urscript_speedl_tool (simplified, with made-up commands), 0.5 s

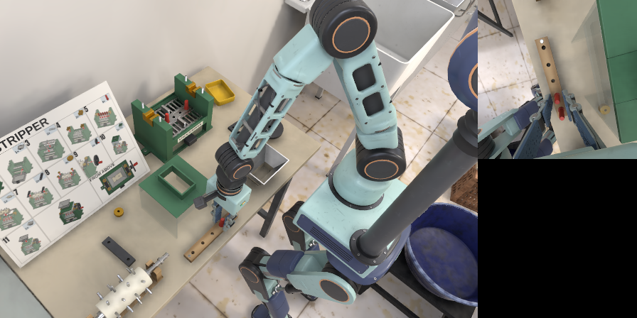R 80 947 493, 0 100 0, -76 0 65, 26. Base. Camera 1749, 11 80 60, 99 -13 0

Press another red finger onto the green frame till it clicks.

speedl(in_tool([0.001, 0.000, 0.003, 0.00, 0.00, 0.00]), a=5)
rq_move(255)
set_base([0.000, 0.000, 0.000])
